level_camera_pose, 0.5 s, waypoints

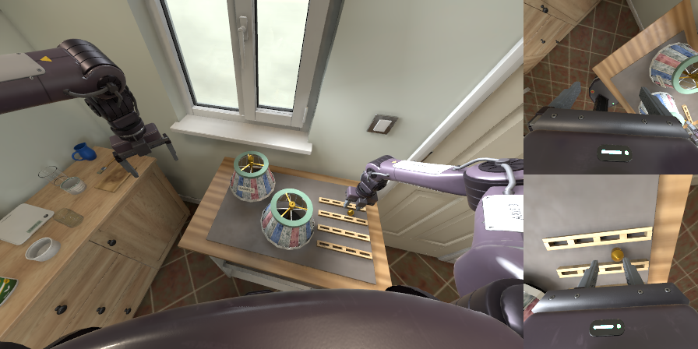R 419 730 391, 0 100 0, 97 0 -26, 45. L -333 406 366, 0 100 0, 81 0 58, 110. Base. Camera 807, 0 78 62, 100 0 0
R605682348500600500597500474045 L417602341500600500581500558110 B500500500

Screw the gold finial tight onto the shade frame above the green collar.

R609684347500600500597500474045 L417602342
